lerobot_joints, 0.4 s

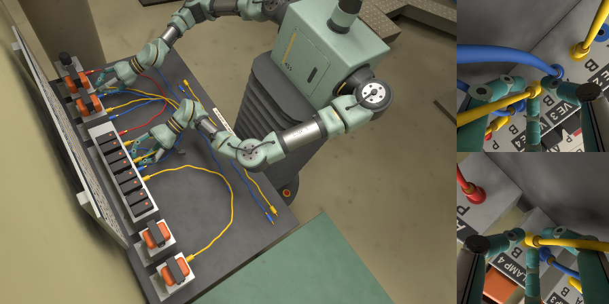R joints 34 57 -51 94 16 -45 -26, 641 -430 50, 88 -11 -46, -1 96 -26, 24, tips 0 -20 147, 18 10 147, -17 10 147. L joints 61 -6 -93 71 31 -103 22, 640 -86 50, 88 14 -45, -1 96 27, 23, tips 0 20 147, 16 -10 147, -18 -10 147. Torso joints 414. Base. Camera 732 379 962, -36 -33 -87, -83 53 15
{"right_j1.pos": 34.2, "right_j2.pos": 57.1, "right_j3.pos": -51.1, "right_j4.pos": 94.0, "right_j5.pos": 16.4, "right_j6.pos": -45.3, "right_j7.pos": -26.2, "right_grip.pos": 17, "right_thumb_x.pos": 0.0, "right_thumb_y.pos": -19.7, "right_thumb_z.pos": 146.8, "right_index_x.pos": 17.6, "right_index_y.pos": 10.1, "right_index_z.pos": 146.6, "right_middle_x.pos": -17.3, "right_middle_y.pos": 9.8, "right_middle_z.pos": 146.7, "left_j1.pos": 61.2, "left_j2.pos": -6.2, "left_j3.pos": -93.0, "left_j4.pos": 71.0, "left_j5.pos": 30.9, "left_j6.pos": -102.9, "left_j7.pos": 22.1, "left_grip.pos": 16, "left_thumb_x.pos": 0.0, "left_thumb_y.pos": 19.8, "left_thumb_z.pos": 146.5, "left_index_x.pos": 16.4, "left_index_y.pos": -9.9, "left_index_z.pos": 146.8, "left_middle_x.pos": -17.5, "left_middle_y.pos": -10.0, "left_middle_z.pos": 147.1, "t1.pos": 414.3, "forward.pos": 0.0, "left.pos": 0.0, "turn_left.pos": 0.0}

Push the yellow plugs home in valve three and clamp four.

{"right_j1.pos": 27.4, "right_j2.pos": 54.2, "right_j3.pos": -44.9, "right_j4.pos": 92.6, "right_j5.pos": -0.2, "right_j6.pos": -40.8, "right_j7.pos": -20.1, "right_grip.pos": 16, "right_thumb_x.pos": 0.0, "right_thumb_y.pos": -19.6, "right_thumb_z.pos": 146.8, "right_index_x.pos": 17.1, "right_index_y.pos": 9.4, "right_index_z.pos": 146.3, "right_middle_x.pos": -17.9, "right_middle_y.pos": 9.8, "right_middle_z.pos": 146.9, "left_j1.pos": 59.8, "left_j2.pos": -6.8, "left_j3.pos": -96.5, "left_j4.pos": 69.2, "left_j5.pos": 23.8, "left_j6.pos": -102.8, "left_j7.pos": 25.5, "left_grip.pos": 16, "left_thumb_x.pos": 0.0, "left_thumb_y.pos": 19.7, "left_thumb_z.pos": 146.5, "left_index_x.pos": 17.5, "left_index_y.pos": -9.9, "left_index_z.pos": 145.8, "left_middle_x.pos": -17.4, "left_middle_y.pos": -10.0, "left_middle_z.pos": 147.0, "t1.pos": 414.2, "forward.pos": 0.0, "left.pos": 0.0, "turn_left.pos": 0.0}
